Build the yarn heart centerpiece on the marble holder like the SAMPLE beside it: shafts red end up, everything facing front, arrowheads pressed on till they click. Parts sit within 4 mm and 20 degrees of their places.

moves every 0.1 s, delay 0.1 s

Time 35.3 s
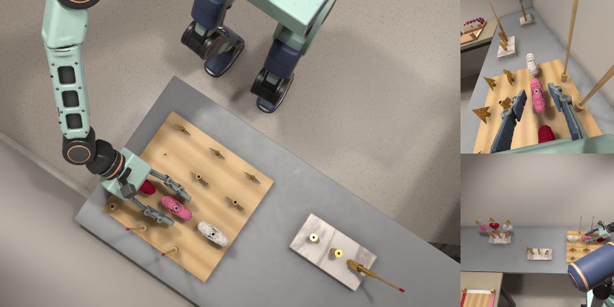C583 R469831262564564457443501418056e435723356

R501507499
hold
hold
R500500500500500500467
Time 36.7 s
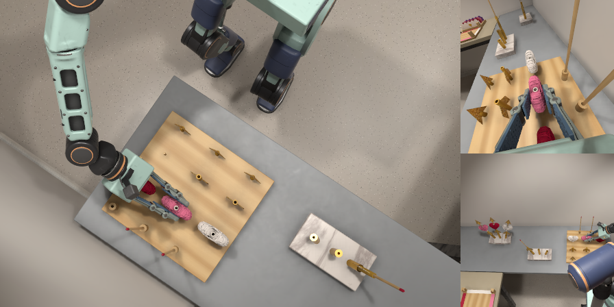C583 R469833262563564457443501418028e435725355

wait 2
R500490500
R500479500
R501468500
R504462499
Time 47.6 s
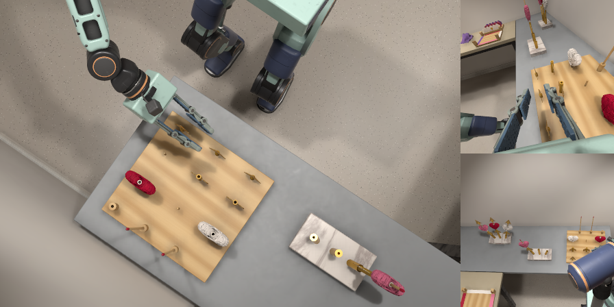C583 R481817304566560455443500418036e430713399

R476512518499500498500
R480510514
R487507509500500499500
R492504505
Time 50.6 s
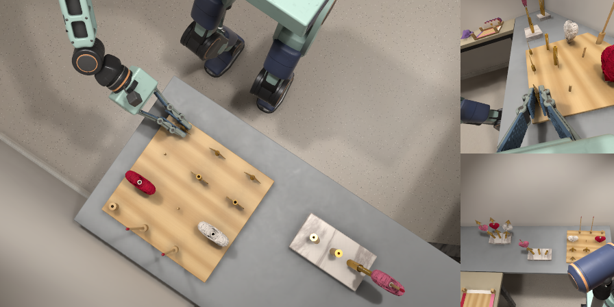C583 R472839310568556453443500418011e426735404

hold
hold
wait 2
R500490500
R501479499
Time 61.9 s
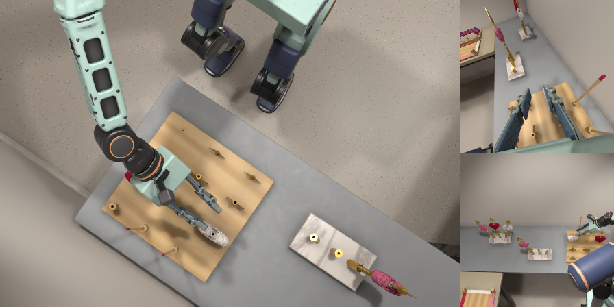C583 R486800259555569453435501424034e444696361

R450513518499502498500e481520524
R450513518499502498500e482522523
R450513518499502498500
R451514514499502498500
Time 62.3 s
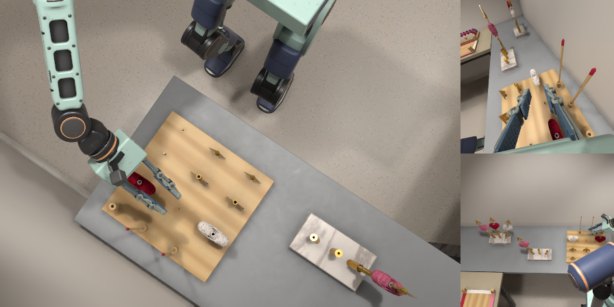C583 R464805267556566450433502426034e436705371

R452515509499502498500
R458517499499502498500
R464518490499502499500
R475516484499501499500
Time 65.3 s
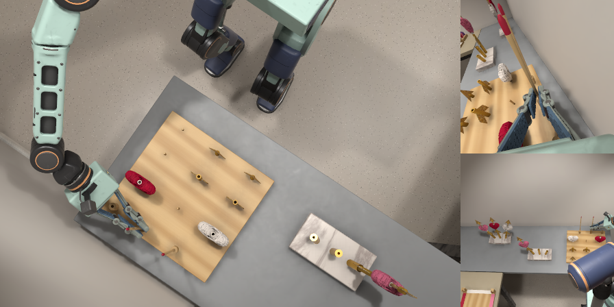C583 R449826250557562446430502429005e432732358

hold
hold
hold
R499490501
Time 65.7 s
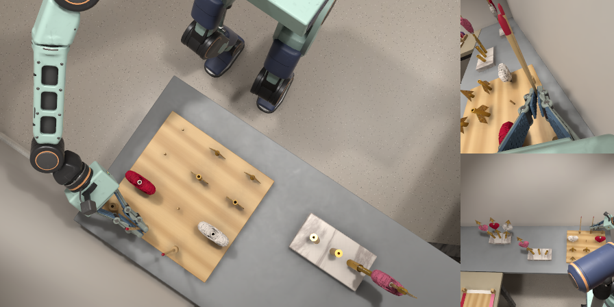C583 R449826250557562446430502429004e432732358

R499478501
R500467501
R502461502
R512460508
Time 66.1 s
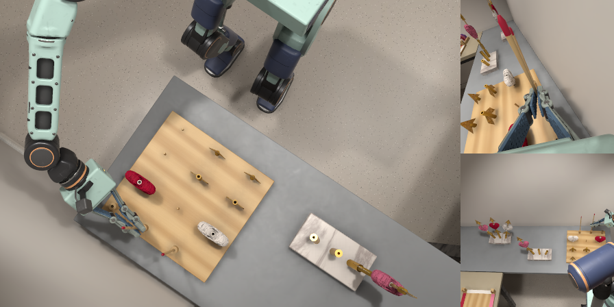C583 R449815250556562445430501429004e432726360

R524464515501499500500e504466518
R536473519500498500500
R545481520500497500500
R551488514500497500500
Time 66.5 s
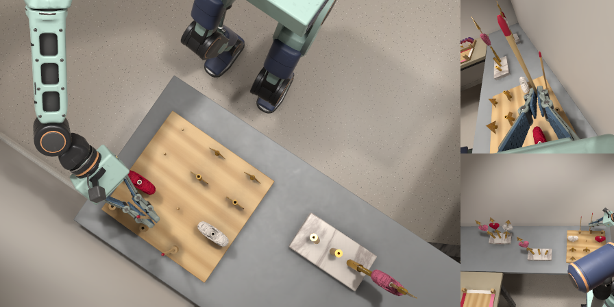C583 R461801257557563446431501428004e435711367

R554493506500497499500
R554498499501497499500
R554500495501498500500
R556501493500498500500
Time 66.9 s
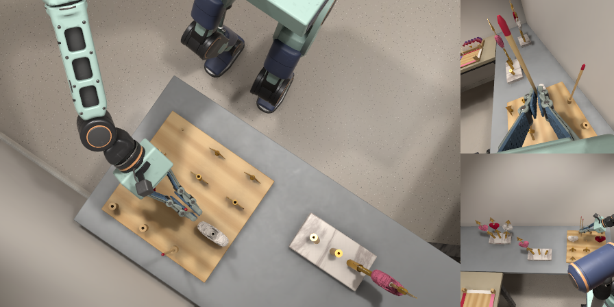C583 R484799259559563449433502425004e438703368

R555501493499498500500
R554501493500497500500e508500479
R554501493
R555501493500498500500
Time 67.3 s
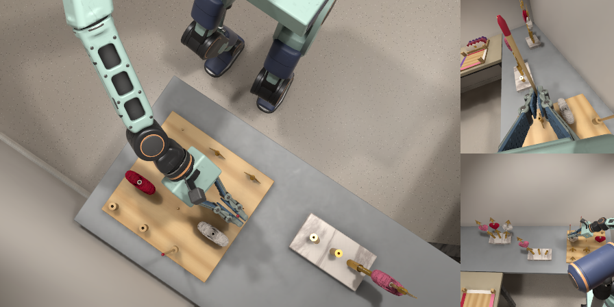C583 R508799257560563451436502423004e442701359

R553501494500498501500
R549501495500498500500
R543500495500498500500
R536500496
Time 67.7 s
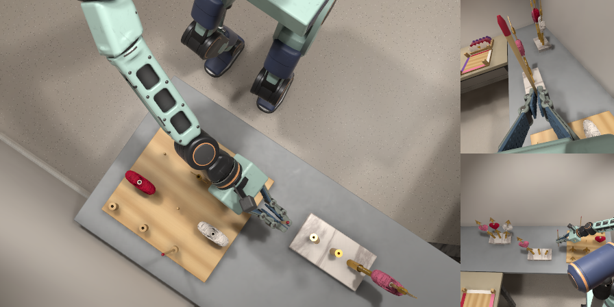C583 R530800254561564453438502421004e449700347

R528500496
R518500498
R510500499
R505500500
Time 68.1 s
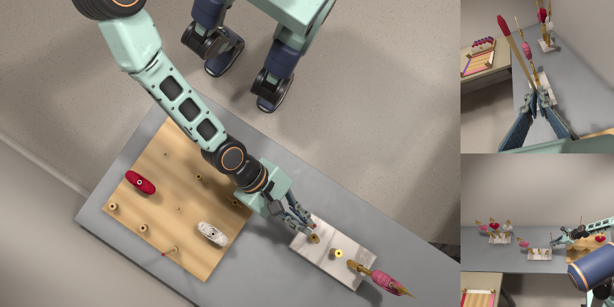C583 R541800253561564454439501421004e454700340

R502500500500499500500
R500500500
hold
hold
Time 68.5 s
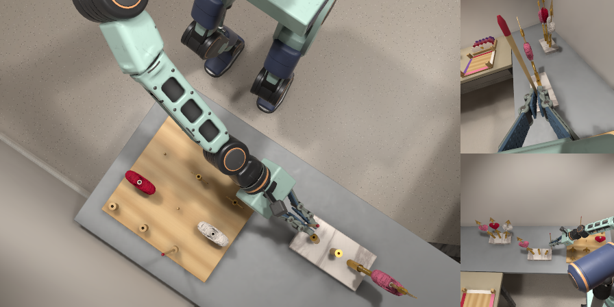C583 R542800253562564454439502420004e455700340

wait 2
R508501494
R517501487
R526503479
R531502475
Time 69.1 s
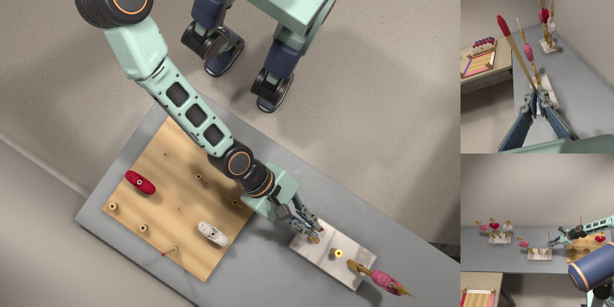C583 R545800250562564455440502420004e457701336

R532502476499501501500
R529502479
R521503484
R514504488
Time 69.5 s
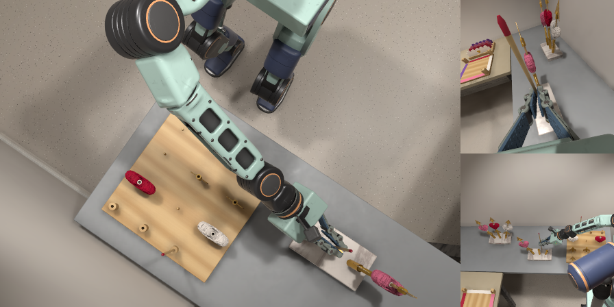C583 R558802240561565454439501421004e469702325

R507505494
R502506498
R500505500
R500505500
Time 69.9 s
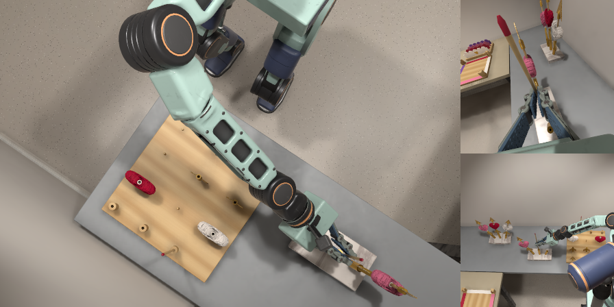C583 R562804237561565454439501421004e473704322

R500505500
R499505500
R499504500
R500503500
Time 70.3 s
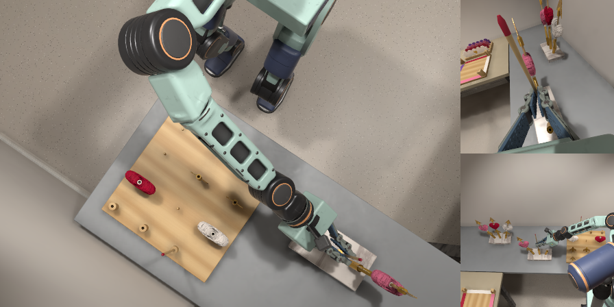C583 R562806237561565454439501421004e472706321

hold
hold
hold
R500509500
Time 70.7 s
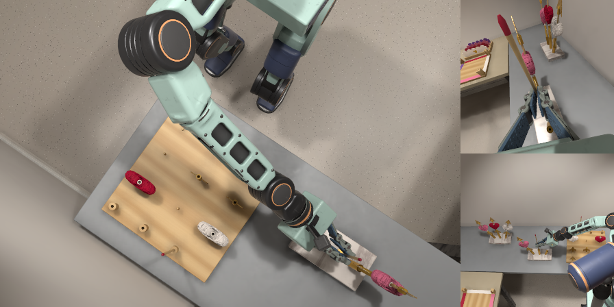C583 R562807237561565454439501421004e472707321

R500518500
R500522500
R500518500
R500513500
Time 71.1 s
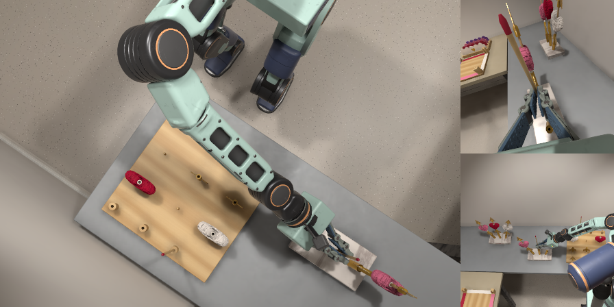C583 R562813237561565454439501421004e470713319

R500508500
hold
R500502500
hold
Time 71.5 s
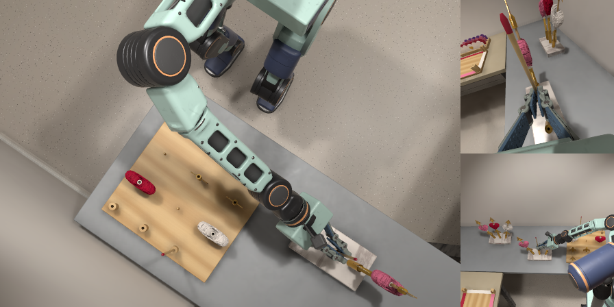C583 R563817237561564453439500421004e469716318

hold
R500500500
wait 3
R500500500500500500530
hold
hold
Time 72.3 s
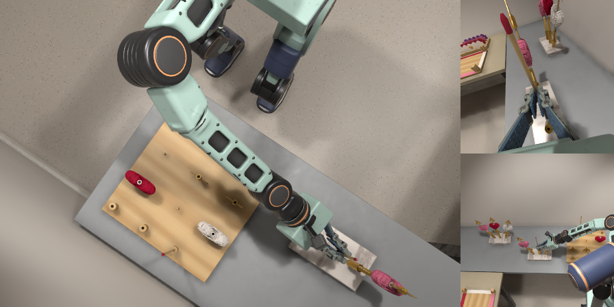C583 R562817237561564453439500421007e470716318

hold
hold
hold
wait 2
R494495505
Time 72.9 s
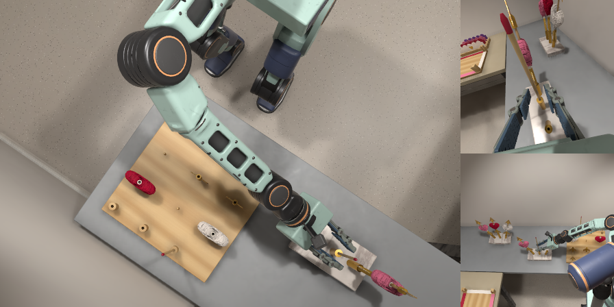C583 R563817237561564454439500421036e470716318

R487489510
R478483516
R470482520
R462487523
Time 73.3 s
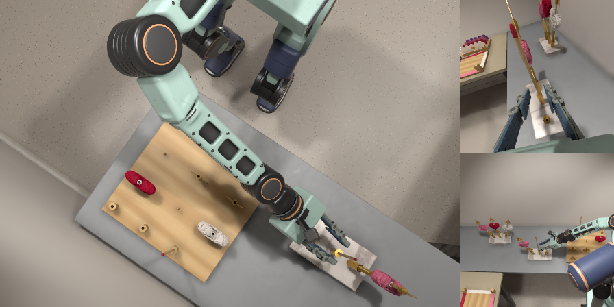C583 R557812241561564453439500421036e465712323

R455494525501499500500
R453501524
R453505523500498499500
R452506523
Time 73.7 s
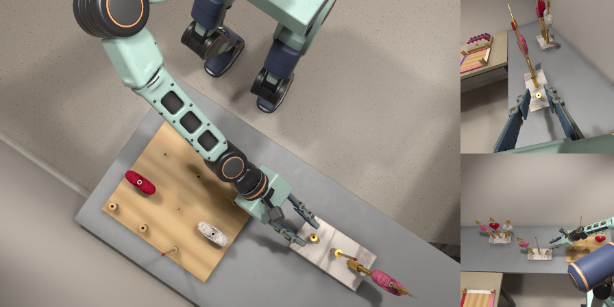C583 R538809251561565454439501421036e452707337

R451505524
R452505524501499501500
R452505524
R453506523500498500500e483504533
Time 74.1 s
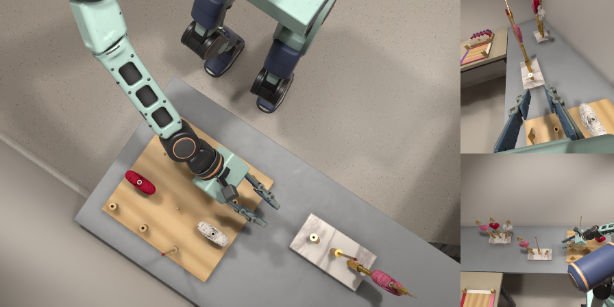C583 R517811262562564454440501420036e441708353

R452507524e484507533
R453510525501499500500e487506530
R456511525501499500500
R462512523
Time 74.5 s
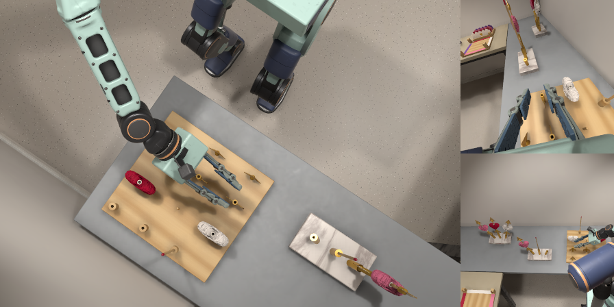C583 R497813272563564455442501419036e435710367

R466513520
R474511517500499500500
R480509513
R487507508
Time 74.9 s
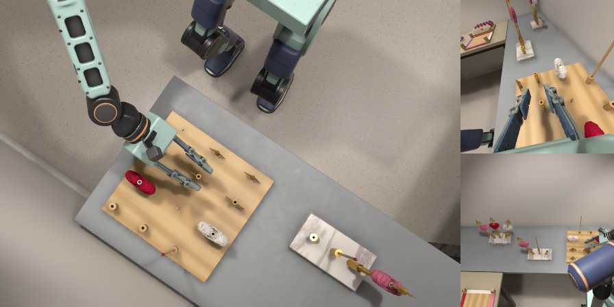C583 R482818281564563456443501418036e431713376

R492505505
R497502503
hold
hold
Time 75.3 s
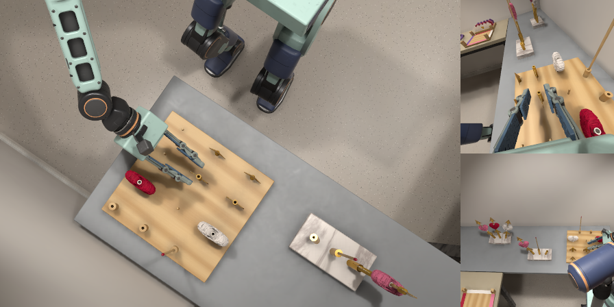C583 R478821283564563456443501418036e430715378

hold
hold
R503507498
R506516496
R508523494
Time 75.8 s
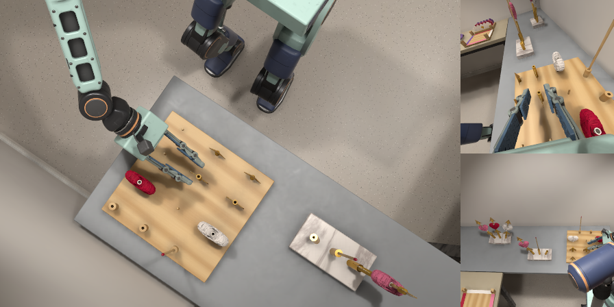C583 R479822283564563456443501418036e430715378

R508526493501500501500
R506525495
R503520497
R501514499
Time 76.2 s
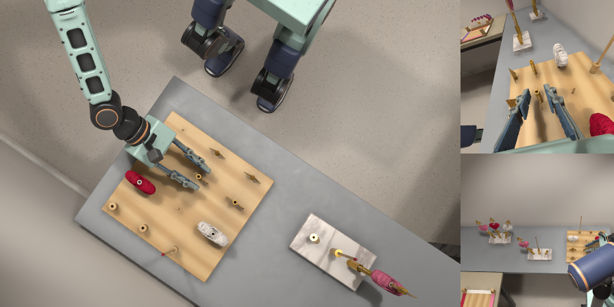C583 R482832281564564457443501418036e429723372

R501508500
R501504500
hold
hold
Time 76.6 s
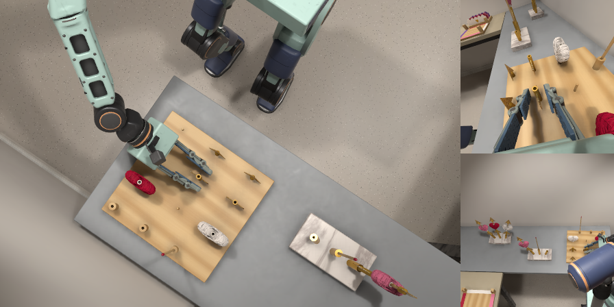C583 R483836281564564457443501418036e429727371

R500500500500500500464
hold
hold
hold
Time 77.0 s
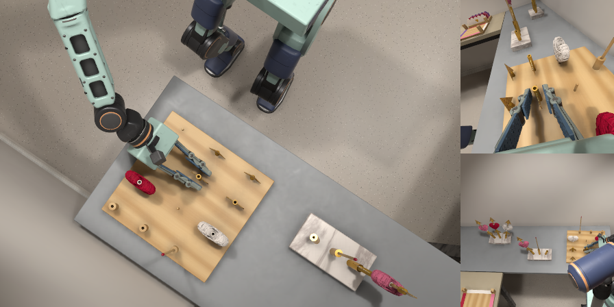C583 R482836281563564457443501418024e429727371

hold
hold
hold
hold
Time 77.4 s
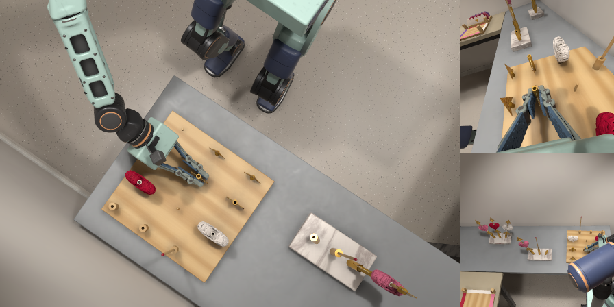C583 R482836281563564457443501418010e429727371

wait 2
R500490500
R500479500e501486508
R502468499e504476507
R506462497
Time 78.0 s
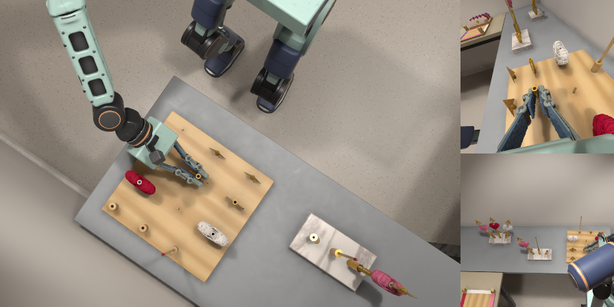C583 R483832280563564457443501418010e429723373

R516460492
R526461487
R533464483
R537466481
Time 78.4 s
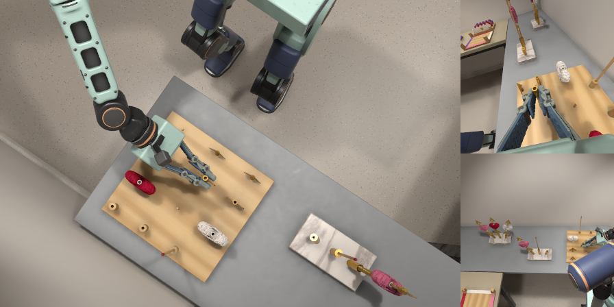C583 R489815277563565457443501418010e434709372

R539467480499499499500
R538467480
R537467480
R538467480e520480484
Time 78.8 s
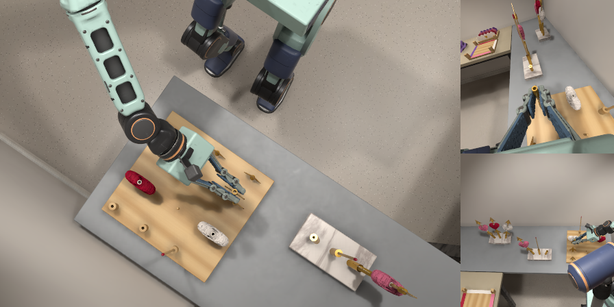C583 R505800269564564457444501417010e441699364

R539467480500499500500e521480484
R537467480
R537467480
R537468481
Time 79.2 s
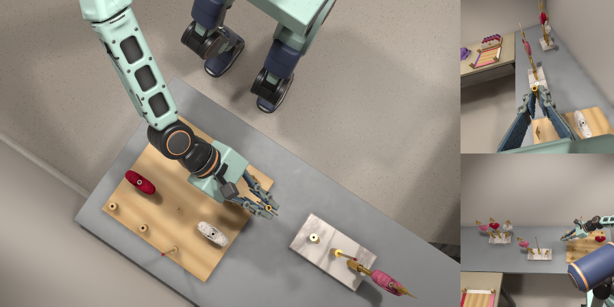C583 R521786260564565458445501417010e451689357

R534471483
R530474485
R524479487
R518483490
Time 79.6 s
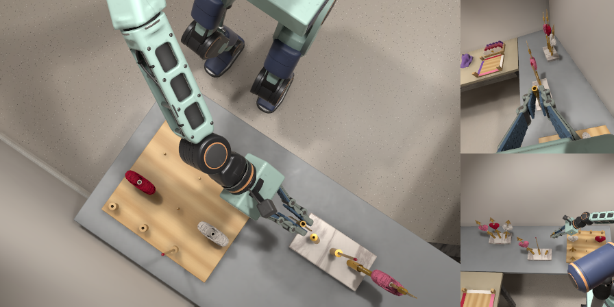C583 R536773253564565458445501417010e463681352

R511489494
R507493496
R503498498
hold
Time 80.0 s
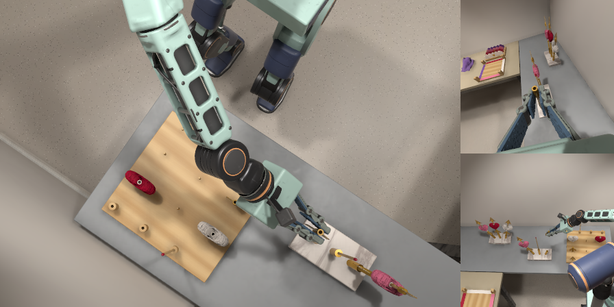C583 R542768250564565458444501417010e468678350

hold
hold
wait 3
R508500495
R517500489
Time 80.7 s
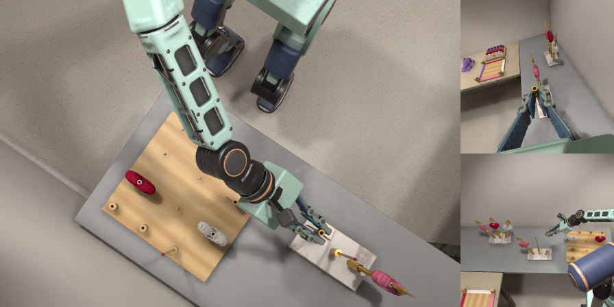C583 R542768249564564458444501417010e468678350

R527500482
R532499479
R531499479
R527500481
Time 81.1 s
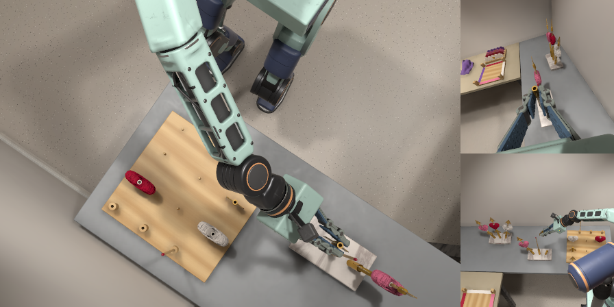C583 R553768243564565459445502417010e475679342

R519502487499500500500e511507485
R513503491e505507490
R506504496e502505494
R502505499500500500500e500503496
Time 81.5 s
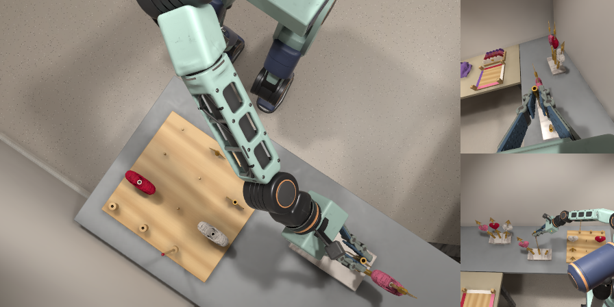C583 R562769237564565459445501417010e481681335

R501505500e498503497
R500505500
R500505500
R500504501
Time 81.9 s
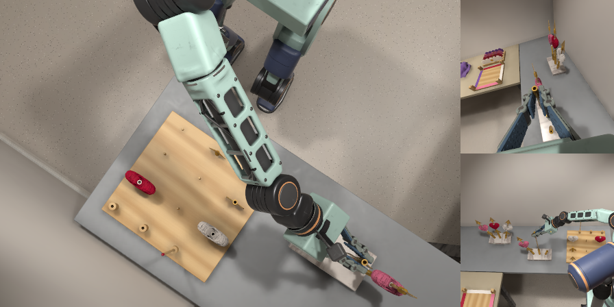C583 R563771236564565459445501417010e480683333

R500504500
R500503500
hold
hold
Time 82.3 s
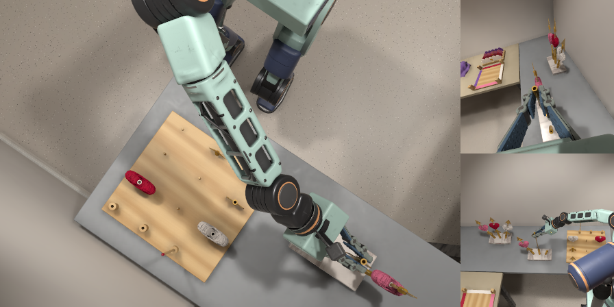C583 R563773236564565459445501417010e480684333

hold
R500510500
R500521500
R500531500
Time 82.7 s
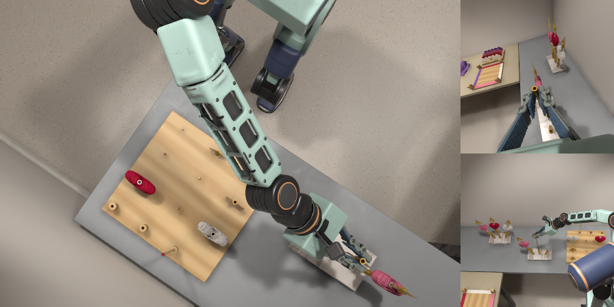C583 R563776237564565459445501416010e480684332

R499537500
R500540501
R500541501
R500540501
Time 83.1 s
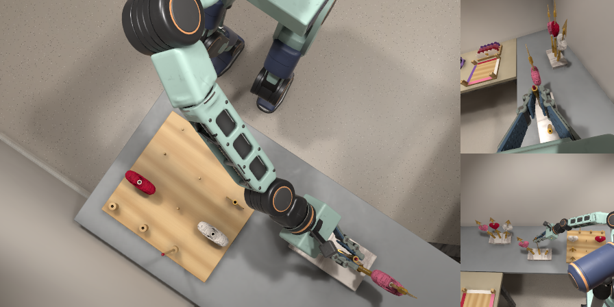C583 R563792237564565459445501416010e476694326

R500539500
R500536500
R500532501
R500526501
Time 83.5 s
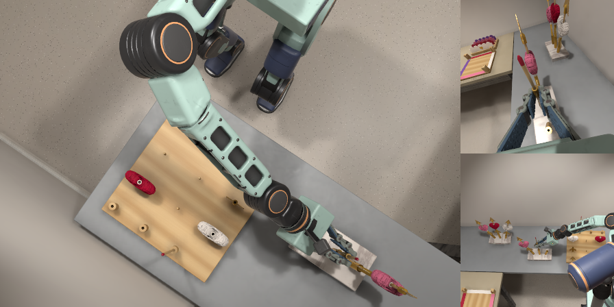C583 R563808237564565459445501416010e472707320

R500520500
R500514500
R500508500
R500503500
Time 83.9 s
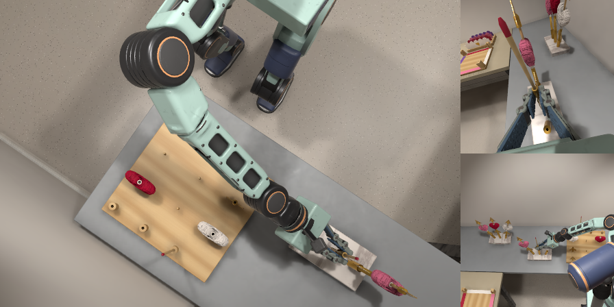C583 R563816237564565459445501416010e471715318

hold
hold
R500502500500500500531
hold
hold
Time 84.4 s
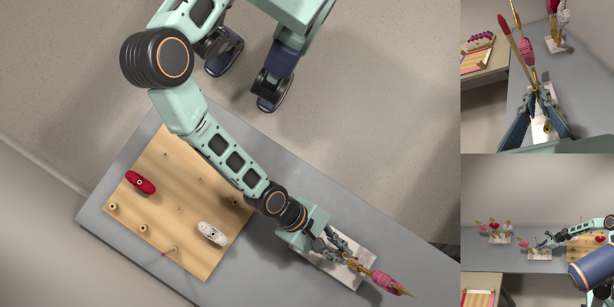C583 R563817237564565459445501416014e471716318

hold
hold
hold
hold
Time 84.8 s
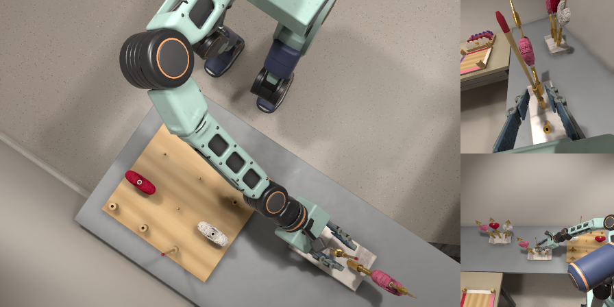C583 R563817237564565459445501416042e471716318

hold
hold
hold
R494493505500500500515
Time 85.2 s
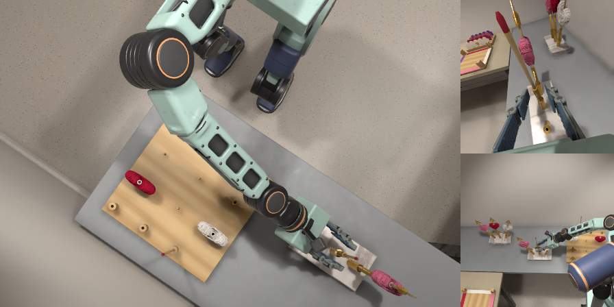C583 R563817237564565459445501416042e471716318

R486486510
R474481515
R465480518
R455486519
